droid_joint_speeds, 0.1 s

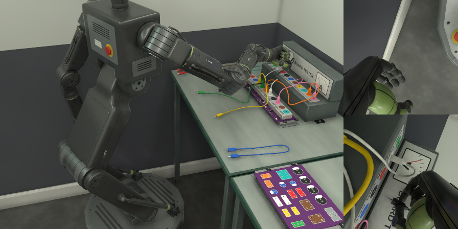R joints 51 24 -50 66 -17 -49 -6, 727 -306 941, 51 -79 -33, 84 55 -2, 2, tips 18 34 106, 18 57 108, 6 46 62, -10 43 56, -22 42 51. L joints -34 11 -1 44 9 -29 37, -161 304 439, -69 -32 -65, -40 -58 71, 36, tips 15 -21 124, 21 -72 126, 4 -73 125, -12 -73 122, -27 -75 109. Torso joints 445. Base. Camera -649 -1121 1668, 52 65 -55, 77 -63 -1

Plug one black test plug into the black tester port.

[-0.02, -0.02, -0.01, -0.04, -0.12, 0.03, 0.06, 1.00, -0.001, 0.013, -0.005, 0.000, -0.015, -0.005, 0.000, 0.000, 0.000, 0.000, 0.000, 0.000, 0.000, 0.000, 0.000, 0.00, 0.00, 0.00, 0.00, 0.00, 0.00, 0.00, 0.62, 0.000, 0.000, 0.000, 0.000, 0.000, 0.000, 0.000, 0.000, 0.000, 0.000, 0.000, 0.000, 0.000, 0.000, 0.000, 0.000, 0.000, 0.000, 0.00]
